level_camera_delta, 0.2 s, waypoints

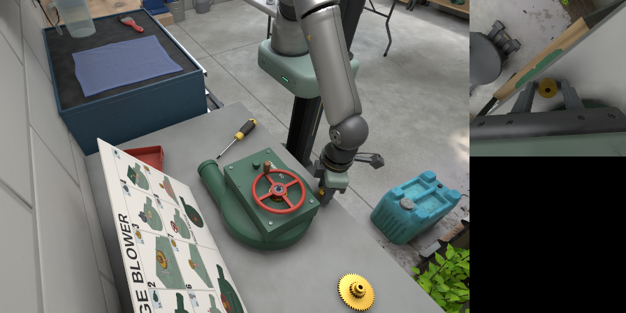R 234 612 421, 0 100 0, -9 0 -100, 44. Camera 629, -1 74 67, 100 2 0

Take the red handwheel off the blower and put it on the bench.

R500470500500499500500
